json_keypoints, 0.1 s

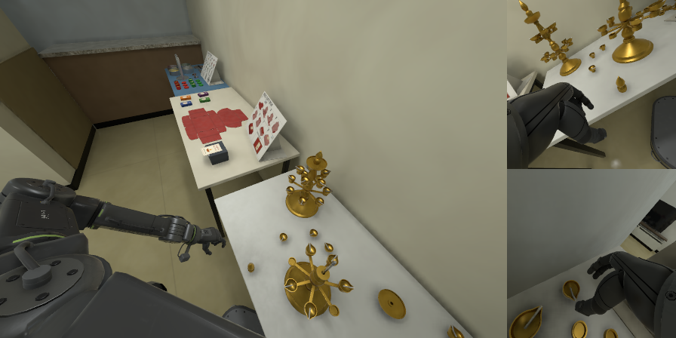R 75 -560 793, -9 -25 -97, -94 35 0, 50, tips 12 8 105, 20 71 106, 5 70 106, -8 34 55, -18 33 50. L 305 235 828, -15 -16 -98, -74 68 0, 25, tips 13 -13 105, 13 -66 105, 5 -37 62, -9 -34 55, -18 -33 49. Base. Camera 128 25 1511, 66 22 -72, 32 -95 0
{"right": {"points": [85.0, -530.3, 908.8, 107.5, -571.9, 793.1, 41.7, -547.6, 792.8], "thumb": [12.4, 7.9, 104.6], "index": [20.5, 70.9, 105.7], "middle": [5.0, 70.4, 105.6], "ring": [-8.0, 34.0, 55.1], "little": [-18.3, 33.2, 49.8]}, "left": {"points": [323.3, 254.1, 945.4, 288.5, 250.4, 828.4, 321.8, 219.6, 828.2], "thumb": [13.1, -13.1, 104.6], "index": [12.9, -65.6, 105.1], "middle": [5.3, -36.5, 62.3], "ring": [-8.5, -33.7, 55.2], "little": [-18.2, -33.4, 49.3]}, "base": [0.0, 0.0, 0.000]}

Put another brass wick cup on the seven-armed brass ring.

{"right": {"points": [79.0, -535.2, 898.4, 102.8, -576.2, 782.6, 35.8, -553.5, 782.4], "thumb": [12.5, 8.0, 104.6], "index": [20.4, 71.1, 105.7], "middle": [5.0, 70.5, 105.7], "ring": [-8.1, 34.0, 55.2], "little": [-18.0, 33.3, 49.2]}, "left": {"points": [323.2, 254.4, 945.5, 288.3, 250.6, 828.5, 321.8, 219.7, 828.4], "thumb": [13.2, -13.0, 104.3], "middle": [5.4, -36.6, 62.4], "ring": [-8.6, -33.8, 54.9], "little": [-17.6, -33.4, 48.7]}}
